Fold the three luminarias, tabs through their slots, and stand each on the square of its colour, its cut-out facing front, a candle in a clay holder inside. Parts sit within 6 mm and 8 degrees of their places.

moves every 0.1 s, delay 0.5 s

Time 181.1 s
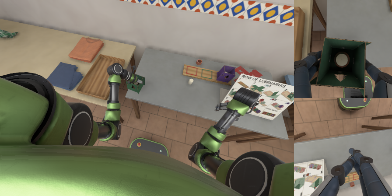C563 R622665312487597521406481528000t500527639i512524656m488521655e566648244 L477673375516589542592502460086t500551645i512448646m488448646e449649276

Rt500504497i500494498m500495498
Rt500505497 B501496500
Ri500494498 B504491500
Ri500494499 B506484500
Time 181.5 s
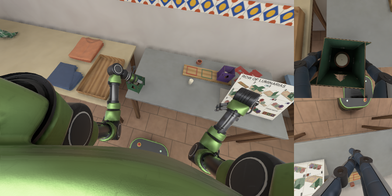C563 R622665312487597521406481528000t500528639i512524656m488521654e566648244 L477674375516589542592502460086t500551645i512448646m488448646e449649276

Rt500504496m500495500 B509478500
Ri500494500 B511472500
Rm500495501 B513466500
Rt500506493i500493501 B515460500
Rt500508492 B517455500
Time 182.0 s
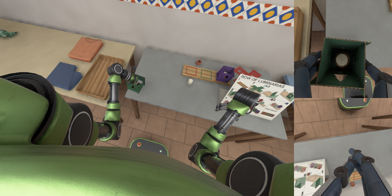C563 R622665312487597521406482528000t500529639i512523655m488520653e567648244 L478674375517589542592501460086t500551645i512448646m488448646e450649276

Rt500507494i500494500 B519451500
Ri500495499m500496499 B521447500
B523443500
B524439500
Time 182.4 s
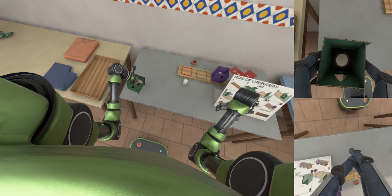C563 R622665312487597521406482528000t500527639i512523656m488520655e565648244 L478674375517589542592502460086t500551645i512448646m488448646e448649276

Ri500495499m500496499 B524436500
Rt500508495i500495498m500496498 B525434500
B526433500
Rt500508494i500495498m500496499 B527431500
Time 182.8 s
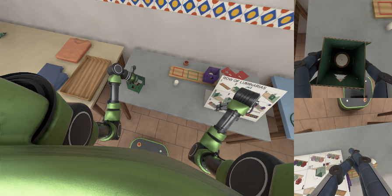C563 R622665312487597521406481528000t500526639i512523656m488520655e567648244 L478674375517589542592502460086t500551645i512448646m488448646e450649276

Ri500494499m500496500 B527431500
B527431500
Rt500506495i500494500m500495499 B527431500
B526432500
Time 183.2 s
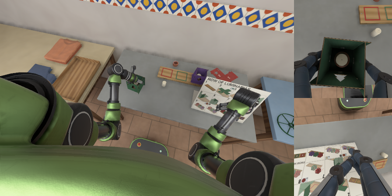C563 R622665312487597521406481528000t500528639i512523655m488520654e566648244 L478673375517589542592502460086t500551645i512448646m488448646e449649276

Ri500494501 B525434500
Ri500494500 B524437500
B524440500
Ri500493498m500496500 B522443500
